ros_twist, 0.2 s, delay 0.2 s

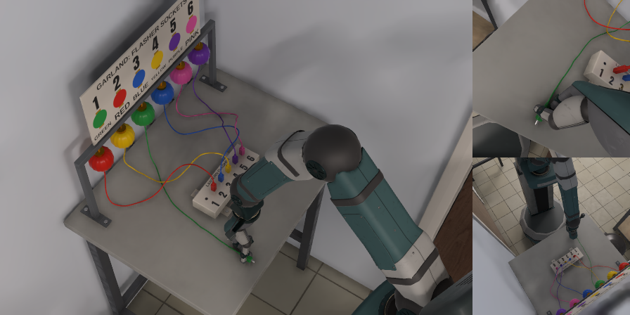R 455 40 8, -60 0 -80, 80 0 -60, 0, tips 42 47 118, 21 46 120, 6 34 76. Camera -24 614 1501, 39 -42 -82, -72 -69 1

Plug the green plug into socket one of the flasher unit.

twist: {linear: {x: 0.003, y: -0.004, z: 0.039}, angular: {x: 0.00, y: 0.00, z: 0.00}}
gripper: {position: 0.000}
thumb: {thumb_x: 0.000, thumb_y: 0.000, thumb_z: 0.000}
index: {index_x: 0.000, index_y: 0.000, index_z: 0.000}
middle: {middle_x: 0.000, middle_y: 0.000, middle_z: 0.000}
